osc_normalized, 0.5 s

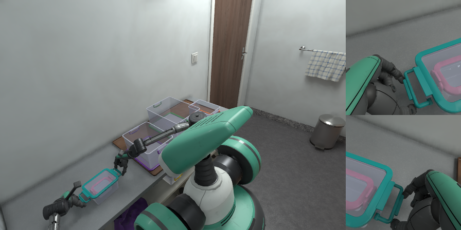R 590 68 54, -4 42 -91, 100 8 0, 26, tips 15 19 124, 15 75 125, 6 43 74, -10 40 66, -22 39 60. L 570 300 57, 4 -43 -90, -100 -10 0, 26, tips 15 -18 125, 15 -75 125, 6 -43 74, -10 -40 66, -22 -39 60. Base. Camera -157 349 866, 61 -59 -54, -72 -69 -6

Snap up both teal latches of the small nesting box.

[-0.005, 0.023, 0.126, 0.000, 0.000, 0.000, 0.46, 0.006, -0.001, 0.005, 0.000, 0.000, 0.000, 0.000, 0.000, 0.000, 0.000, 0.000, 0.000, 0.000, 0.000, 0.000, 0.004, -0.043, 0.116, 0.000, 0.000, 0.000, 0.45, 0.000, 0.000, 0.000, 0.000, 0.000, 0.000, 0.000, 0.000, 0.000, 0.000, 0.000, 0.000, 0.000, 0.000, 0.000, 0.000, 0.000, 0.000]
